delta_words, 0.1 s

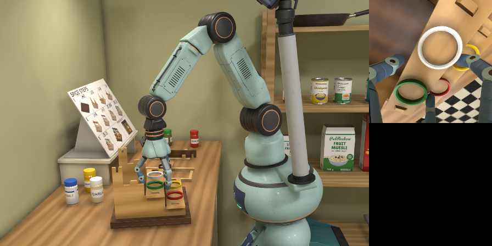R -100 491 1230, 4 100 0, 100 -4 8, 92, tips 0 -54 146, 47 27 147, -47 27 147. Base. Camera 1445, -1 23 97, 100 3 0

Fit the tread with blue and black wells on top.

R up 15 cw 1 close 1t500501500i501501499m500500500 B500500500
